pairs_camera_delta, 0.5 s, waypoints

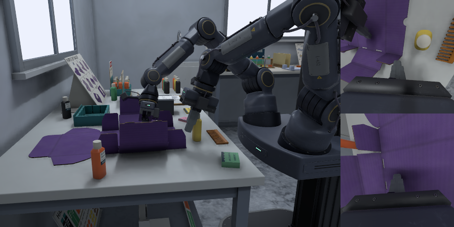R -95 88 930, -11 96 -27, -15 25 96, 0. L 60 47 878, -33 92 19, 93 28 25, 0. Base. Camera 353, 0 -96 -27

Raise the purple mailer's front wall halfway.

R: position x=+0 y=+9 z=+3 rotation rx=+0.0 ry=+0.0 rz=+0.1 | L: position x=-29 y=-9 z=-7 rotation rx=+0.0 ry=+0.0 rz=+0.0 | base forward=+0 left=+0 turn_left=+0.0
